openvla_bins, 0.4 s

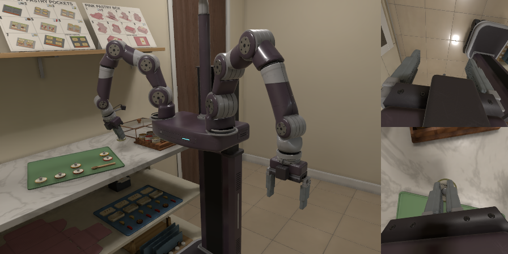R -380 48 1497, 30 77 56, 78 13 -61, 12. L 290 214 827, 4 96 28, -71 -17 69, 94. Base. Camera 542, -4 -96 -27

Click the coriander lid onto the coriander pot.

188 112 171 131 202 150 0 128 128 128 128 128 128 255 128 128 128
